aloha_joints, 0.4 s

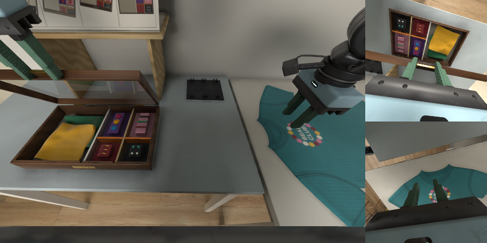R joints 138 62 -90 117 -78 97 -33, 456 -296 115, 1 1 -100, 100 -1 1, 36. L joints 151 54 -83 108 -68 109 -121, 454 271 250, 7 0 -100, 1 100 0, 44. Torso joints 296. Base. Head 0 52. Camera 223 0 390, 62 0 -78, 0 -100 0
[2.629, 0.938, -1.442, 1.888, -1.188, 1.909, -2.119, 0.40, 2.413, 1.080, -1.577, 2.040, -1.370, 1.697, -0.585, 0.32, 0.296, 0.000, 0.000, 0.000, 0.000, 0.900]

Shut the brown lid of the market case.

[2.568, 1.060, -1.433, 2.153, -1.139, 1.861, -1.984, 0.27, 2.412, 1.080, -1.578, 2.040, -1.371, 1.696, -0.585, 0.32, 0.296, 0.000, 0.000, 0.000, 0.000, 0.898]
